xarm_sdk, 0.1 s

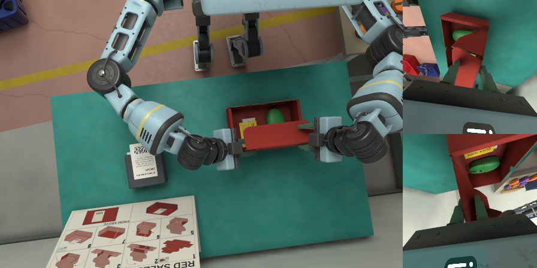R 603 -49 965, 3 82 -57, -100 3 -1, 22. L 594 91 1016, -15 -30 -94, 99 -9 -13, 46. Base. Camera 603 -208 1869, -6 2 -100, 13 99 1
right.set_servo_cartesian([603.4, -49.2, 965.2, -179.3, 54.9, -90.9])
right.set_gripper_position(174)
left.set_servo_cartesian([593.9, 91.1, 1016.3, -172.2, 17.9, 87.2])
left.set_gripper_position(356)
base.move(0.0, 0.0, 0.0)

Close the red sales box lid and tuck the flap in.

right.set_servo_cartesian([594.2, -49.0, 965.1, -179.8, 55.0, -92.4])
right.set_gripper_position(338)
left.set_servo_cartesian([595.0, 91.5, 1014.1, -172.5, 17.8, 87.1])
left.set_gripper_position(352)
